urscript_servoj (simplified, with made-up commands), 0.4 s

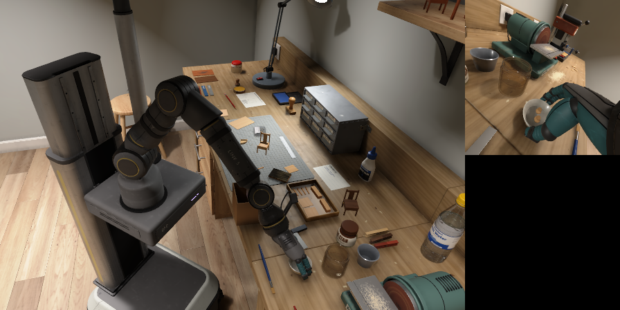R joints -20 28 -20 108 -35 7 85, 583 17 25, 21 27 -94, 78 -62 0, 50, tips 13 9 104, 18 73 106, 3 71 105. Torso joints 434. Camera 683 -513 750, -40 69 -60, 86 51 1
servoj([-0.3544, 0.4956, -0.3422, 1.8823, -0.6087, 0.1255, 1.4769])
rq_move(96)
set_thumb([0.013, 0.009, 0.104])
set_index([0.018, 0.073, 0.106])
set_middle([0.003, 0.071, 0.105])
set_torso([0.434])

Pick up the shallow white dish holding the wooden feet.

servoj([-0.2321, 0.2208, -0.1631, 1.9741, -0.5480, 0.3024, 1.2436])
rq_move(142)
set_thumb([0.013, 0.018, 0.103])
set_index([0.018, 0.066, 0.106])
set_middle([0.003, 0.066, 0.104])
